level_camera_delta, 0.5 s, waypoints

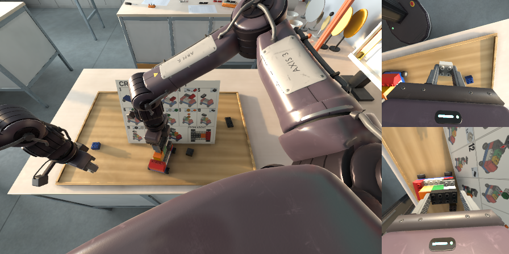R -120 559 295, 0 100 0, 23 0 97, 74. L -372 554 186, 0 100 1, -95 0 32, 31. Base. Head -25 57. Camera 682, 0 84 55, 100 0 0

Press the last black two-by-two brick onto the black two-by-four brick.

R534464499499500501474 L500500500500502500488 B500500500
